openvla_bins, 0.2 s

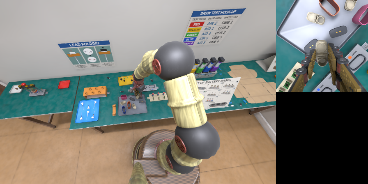R 5 28 933, 0 52 86, -73 -58 35, 27. Base. Camera 930, 0 -51 -86

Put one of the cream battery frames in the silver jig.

119 98 145 127 153 171 38 128 128 128
